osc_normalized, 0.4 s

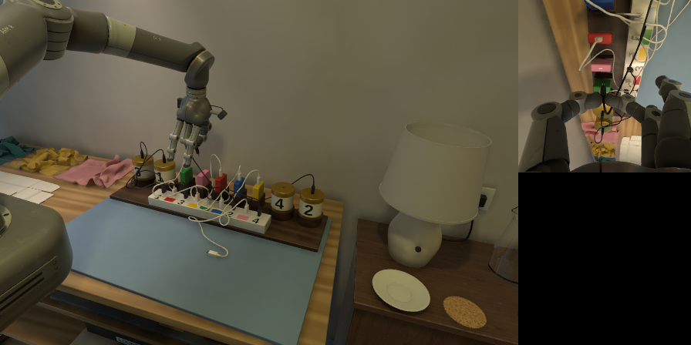R 780 111 223, 9 12 -99, -100 4 -9, 3, tips 0 -16 158, 30 95 176, 0 10 161, -30 94 176. Base. Camera -74 -423 627, 84 30 -45, 36 -93 4

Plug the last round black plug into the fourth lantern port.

[0.018, -0.431, 0.049, 0.056, 0.022, -0.168, 1.00, 0.000, 0.000, 0.000, 0.000, 0.000, 0.000, 0.000, 0.000, 0.000, 0.000, 0.000, 0.000, 0.000, 0.000, 0.000]
